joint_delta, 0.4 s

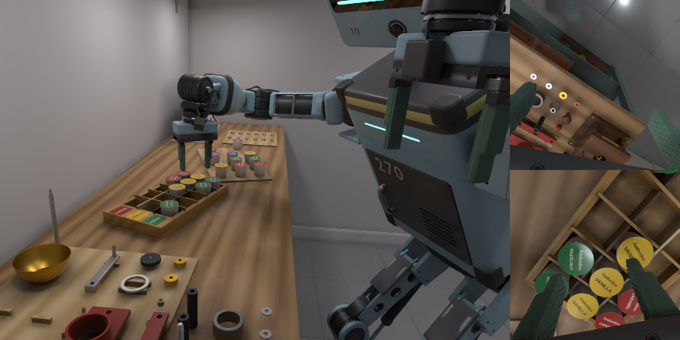R joints 108 56 -66 100 -96 104 -58, 525 -339 116, 1 -1 -100, 99 16 0, 60. L joints 18 127 42 114 132 -94 44, 385 311 327, 0 0 -100, 0 100 0, 110. Torso joints 340. Base. Camera 693 600 421, -33 -89 -31, -94 33 5

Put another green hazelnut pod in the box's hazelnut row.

R459667528588537475373500
